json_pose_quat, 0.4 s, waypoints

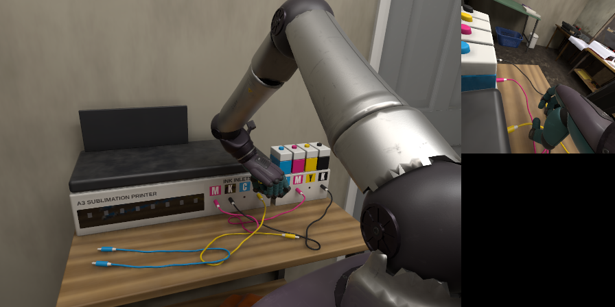R 557 -192 882, 10 -15 -98, -82 -58 0, 11, tips 17 29 106, 17 65 108, 7 44 74, -10 40 66, -21 39 59. Base. Camera -62 277 1296, 82 -45 -35, -48 -88 2
{"arm": {"position": [0.557, -0.192, 0.882], "rotation": [0.044, 0.884, -0.458, 0.082], "gripper": 0.011, "thumb": [0.017, 0.029, 0.106], "index": [0.017, 0.065, 0.108], "middle": [0.007, 0.044, 0.074], "ring": [-0.010, 0.040, 0.066], "little": [-0.021, 0.039, 0.059]}, "base": [0.000, 0.000, 0.000]}

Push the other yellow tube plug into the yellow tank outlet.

{"arm": {"position": [0.528, -0.188, 0.881], "rotation": [0.066, 0.745, -0.660, 0.071], "gripper": 0.010}}
